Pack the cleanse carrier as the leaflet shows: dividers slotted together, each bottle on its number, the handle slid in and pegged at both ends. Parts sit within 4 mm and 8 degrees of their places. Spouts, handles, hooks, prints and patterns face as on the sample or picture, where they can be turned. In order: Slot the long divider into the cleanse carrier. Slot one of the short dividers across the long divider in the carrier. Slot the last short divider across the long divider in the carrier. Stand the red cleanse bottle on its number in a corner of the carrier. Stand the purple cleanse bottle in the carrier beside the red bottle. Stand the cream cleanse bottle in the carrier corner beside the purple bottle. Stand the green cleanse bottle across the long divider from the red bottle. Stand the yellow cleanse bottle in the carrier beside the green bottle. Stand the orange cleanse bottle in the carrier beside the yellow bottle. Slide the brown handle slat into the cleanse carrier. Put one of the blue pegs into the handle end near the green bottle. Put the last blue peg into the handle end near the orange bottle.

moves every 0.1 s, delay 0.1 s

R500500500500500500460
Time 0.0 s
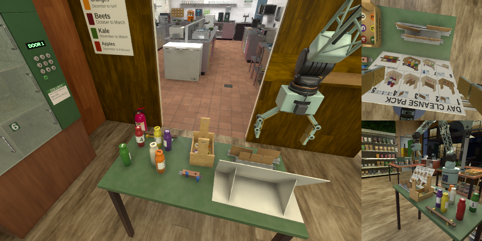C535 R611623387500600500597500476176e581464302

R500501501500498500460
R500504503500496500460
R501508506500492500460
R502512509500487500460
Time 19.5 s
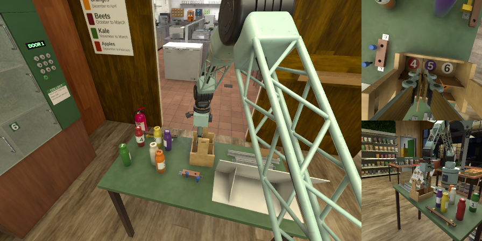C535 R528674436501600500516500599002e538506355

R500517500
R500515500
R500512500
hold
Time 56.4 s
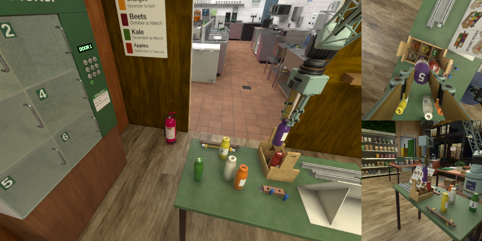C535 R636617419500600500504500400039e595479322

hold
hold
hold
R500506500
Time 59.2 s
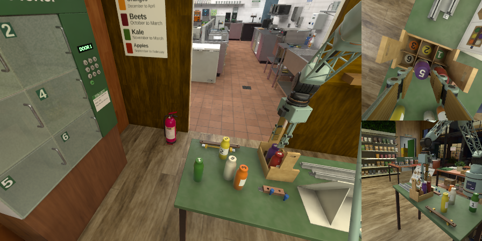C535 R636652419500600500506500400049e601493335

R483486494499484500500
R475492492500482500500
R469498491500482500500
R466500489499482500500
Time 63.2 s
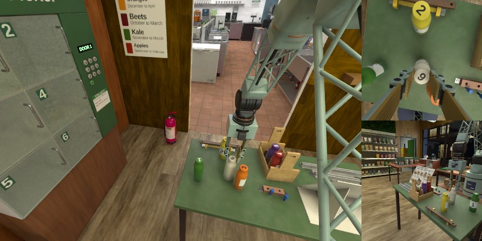C535 R569663397500600500599500484040e563481331

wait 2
R500493500500502500500
R501485501500504500500
R508475504500506500500
R517470509500509500500
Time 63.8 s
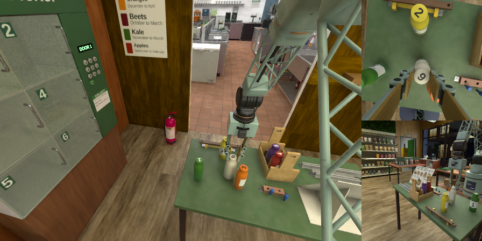C535 R569659397500600500598500480040e563479329

R528468515500511500500
R535469519501512500500
R539471522501512500500
R540470521501512499500
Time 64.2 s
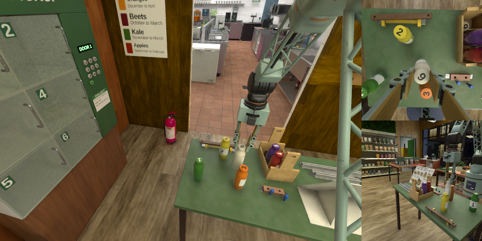C535 R582646404499600499593500464040e568476324

R540470521501512499500
R539470521501512499500
R539471521501512499500
R539471521501512498500
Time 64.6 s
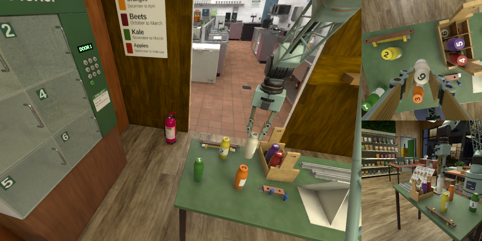C535 R599633413499600499585501447040e577476323

R539471521501512498500
R539471521501512499500
R539471522501512499500
R539471521501512499500
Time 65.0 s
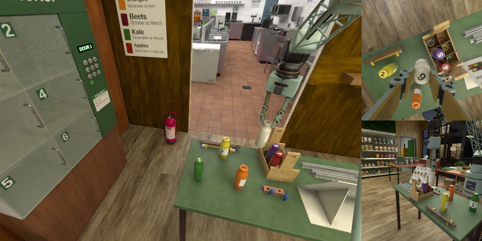C535 R616620422499600499574500432040e584478324

R538471520501512498500
R537473520502511498500
R531476518502509499500
R526480514501508499500
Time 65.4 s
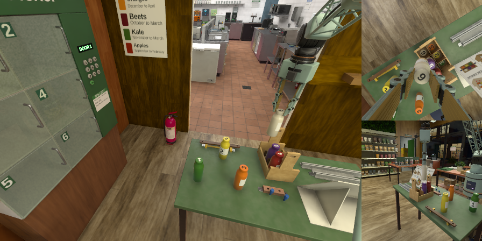C535 R632608431499600499561500421040e592483327

R518487509501506499500
R511491506501503499500
hold
R501499501
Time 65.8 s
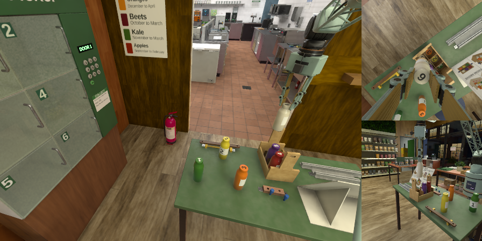C535 R639602435499600500555500416040e596486330

hold
hold
R500505500500501500500
R500513500
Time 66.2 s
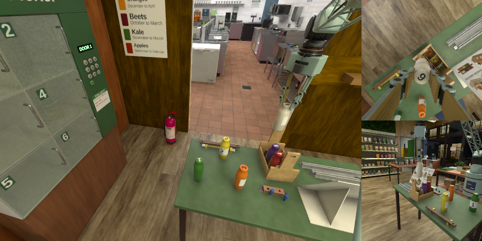C535 R639603435500600500555500416040e596486330

R500526500
R500536499
R500543500
R500543500
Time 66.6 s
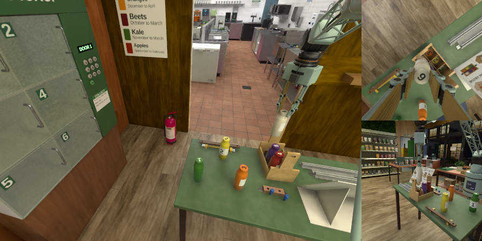C535 R639616435500600500554500416040e597489332

R500543500
R500543499
R500542500
R499543499
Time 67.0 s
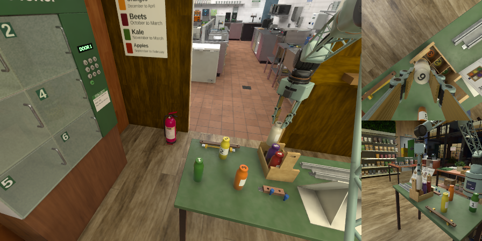C535 R639635435500600500554500416040e599495338

R500541500
R500539499
R500532500
R499525500
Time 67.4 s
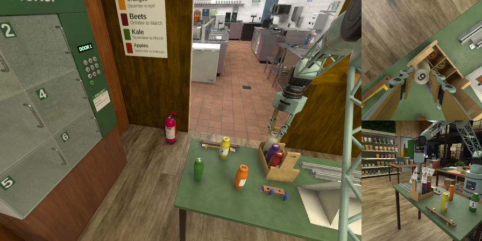C535 R639653435500600500554500416040e602502344

R500516500
R500509500
R500505499
R500503499500500500510
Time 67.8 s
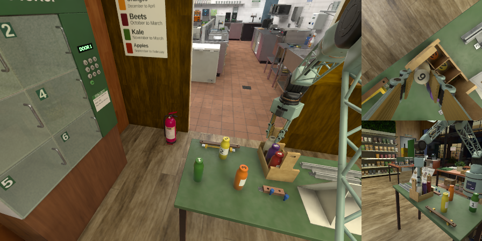C535 R639660435500600500554500416040e603506347

R500501500500500500508
hold
hold
hold
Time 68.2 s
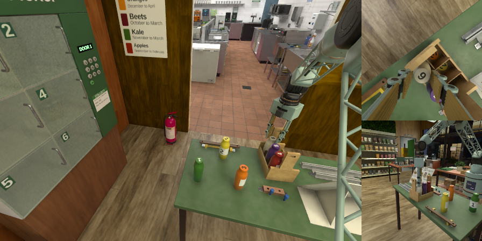C535 R639661435500600500554500416048e603506347

hold
hold
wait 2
R500493500500498500510
R500485500500495500500
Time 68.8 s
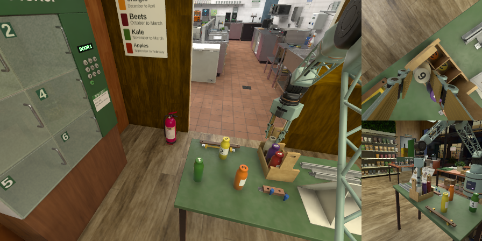C535 R639661435500600500554500416048e603506347

R498473499500490500500
R494467498500486500500
R482472494500484500500
R470484489499483500500
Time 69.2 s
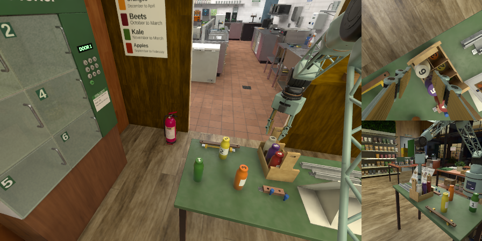C535 R638651434500600500565500424058e601501343

R459495486499482500500
R452499483499482500500
R450501483500482500500
R450502483499481501500
